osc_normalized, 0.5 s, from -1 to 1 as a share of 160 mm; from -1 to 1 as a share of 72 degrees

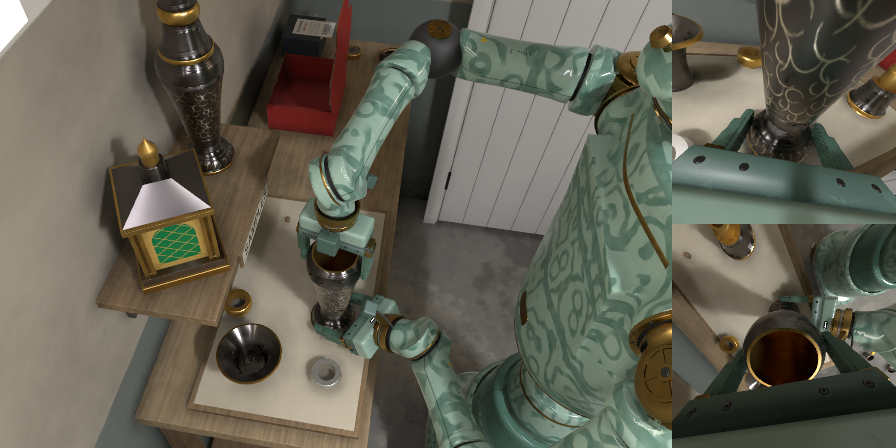R 476 -17 1010, 0 0 -100, -98 21 0, 100. L 473 -15 835, 81 -40 -44, -44 -90 1, 81. Base. Camera 397 535 1816, 9 -61 -78, -98 -17 2

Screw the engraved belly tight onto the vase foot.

[0.002, 0.001, -0.001, 0.004, -0.001, -0.802, -0.71, 0.000, 0.000, 0.000, 0.000, 0.000, 0.000, -0.27, 0.000, 0.000, 0.000]
